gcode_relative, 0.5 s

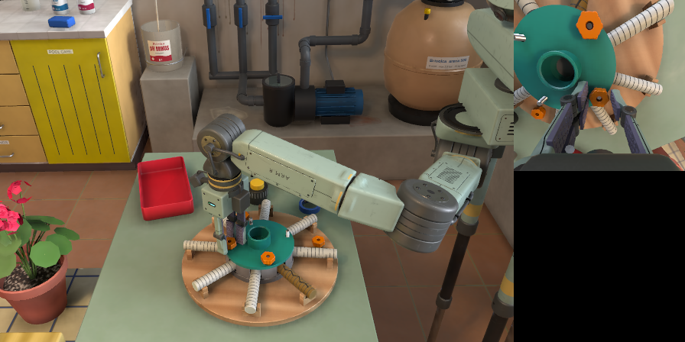R 733 177 90, 0 0 -100, 55 84 0, 34. Base. Camera 626 929 775, 5 -83 -56, -100 -4 -2

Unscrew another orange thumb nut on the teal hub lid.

G91 G1 X-0.5 Y0.4 Z-0.3 A0.1 B0.3 C-64.4 S33.6
